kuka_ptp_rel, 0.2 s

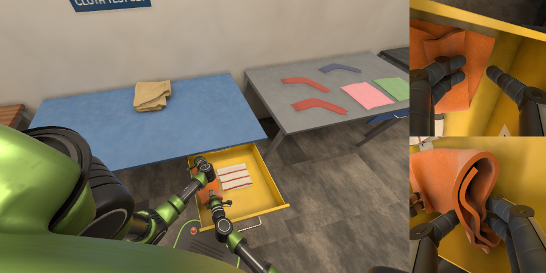R joints -64 -22 95 105 29 86, 313 61 718, 39 26 -88, -74 -49 -47, 2, tips 0 -16 145, 12 4 146, -12 2 147. L joints -20 -7 85 -57 -61 -97, 471 204 698, 17 20 -96, 72 64 27, 26, tips 0 20 145, 12 -23 147, -12 -24 148. Torso joints 638. Base. Head 20 55. Camera 99 25 1633, 54 20 -82, 34 -94 0

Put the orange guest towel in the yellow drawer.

R: GRIP(0.0)
L: PTP_REL {A1 0.29, A2 -1.00, A3 2.51, A4 1.52, A5 0.21, A6 -2.53}
L: SET_thumb({thumb_x 0.0, thumb_y 1.4, thumb_z 0.0})
L: SET_index({index_x 0.0, index_y 1.6, index_z -0.4})
L: SET_middle({middle_x 0.0, middle_y 2.3, middle_z -1.1})
